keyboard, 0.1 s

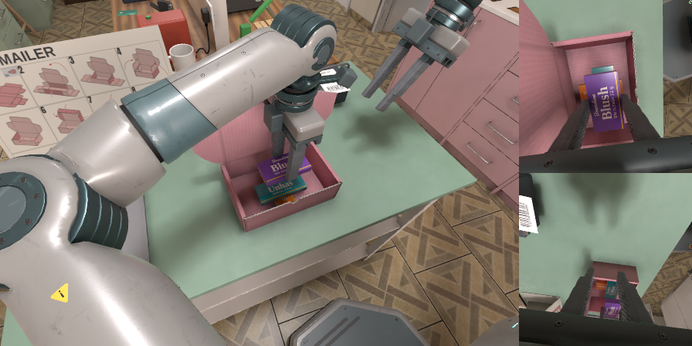R 265 372 469, -43 88 -18, 38 -1 -93, 40. L 55 429 329, 0 100 0, 39 0 -92, 55. Base. Camera 552, 0 82 58, 100 0 0

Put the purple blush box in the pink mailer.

R> a8 r5 L> d1 f11 x9
